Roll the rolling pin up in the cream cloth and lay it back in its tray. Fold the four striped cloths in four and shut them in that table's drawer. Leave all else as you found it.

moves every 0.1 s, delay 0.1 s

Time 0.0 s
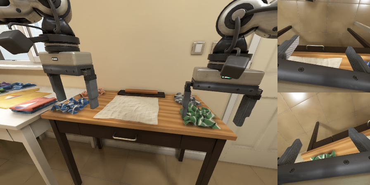C521 R547540305500600500406500534110e595495252 L458532311500600500406500534110e398491274 E520521

hold
R500498500 L500498500
R500493500e500493500 L500493500e500493500
R500487500e500486500 L500487500e500486500
R500481500e500481500 L500481500e500481500
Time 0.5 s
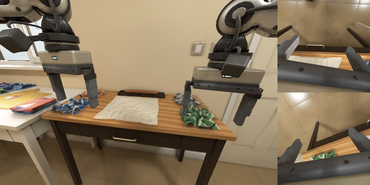C521 R547540305500600500406500534110e595496252 L458531311500600500406500534110e398492274 E520521

R500477500e499479500 L500477500e501479500
R500475500e499478500 L500475500e501478499
R500476500e499479500 L500477500e501479499
R500480500e500481500 L500480500e500481500
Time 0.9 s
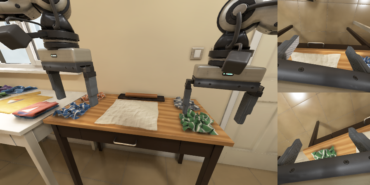C521 R547538305500600500406500535110e595495252 L458530311500600500406500534110e398492273 E520521

R500482500e500481500 L500481500e500481500
R500483500e501481500 L500483500e499481500
R500480500e500480500 L500481500e500480500
R500480500e500480500 L500480500e500480500
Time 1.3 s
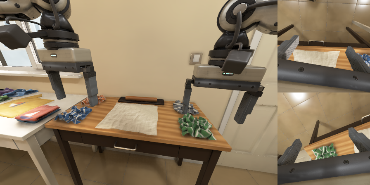C521 R547538305500600500406500535110e595494252 L458530311500600500406500534110e398491273 E520521

R500481500e500480500 L500480500e500480500
R500481500e500480500 L500480500e500480500
R500481500e500481500 L500481500e500481500
R500482500e500482500 L500482500e500482500
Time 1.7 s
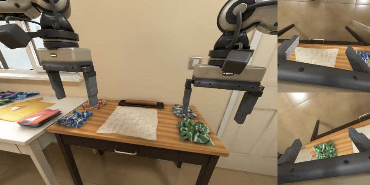C521 R547538305500600500406500535110e595495252 L458530311500600500406500534110e398492273 E520521

R500482500e500482500 L500483500e500482500
R500485500e501482501 L500486500e499483501
R500491500e502486501 L500491500e498487501
hold
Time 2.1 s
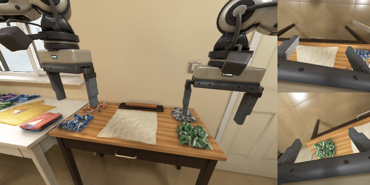C521 R547540305500600500406500534110e595495252 L458532311500600500406500535110e398491274 E520521

R500500500
hold
hold
hold
E496506
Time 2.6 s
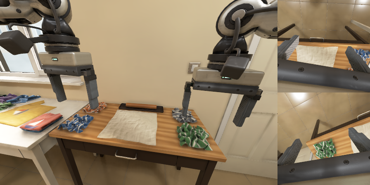C521 R547540305500600500406500535110e595495252 L458532311500600500406500534110e398491274 E520521

E481527
E460558
E441585
E433596
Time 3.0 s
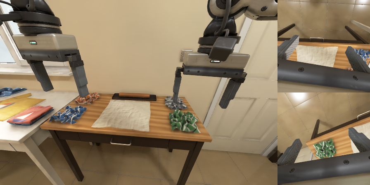C530 R539537310500600500403500525110e592491263 L449529307500600500403500525110e394488263 E514530

E441584
E462554
hold
hold
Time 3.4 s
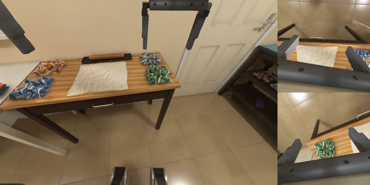C549 R518530320500600500400500501110e582484286 L432522296500600500400500501110e388481241 E501549

hold
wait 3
B500500501
B500500507
B500500518
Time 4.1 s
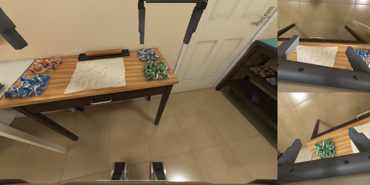C550 R517530320500600500400500500110e581484287 L431521295500600500400500500110e388481239 E500550

B500500531
R499500500 B500500543
L499500499 B500500554
R499500500 B500500562
